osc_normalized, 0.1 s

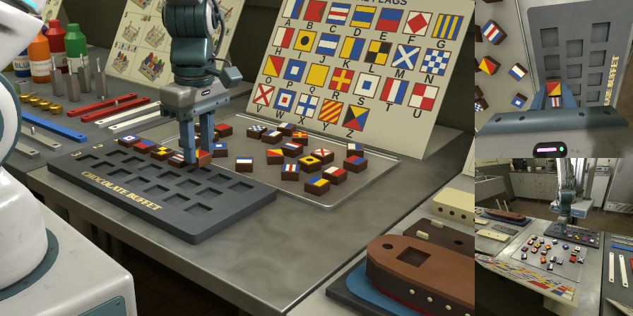R 462 142 56, 1 0 -100, -100 -10 -1, 29. Camera -62 -542 423, 61 68 -41, 74 -67 -2

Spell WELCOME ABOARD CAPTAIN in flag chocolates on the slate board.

[0.000, 0.000, -0.031, 0.000, 0.000, 0.000, 1.00]
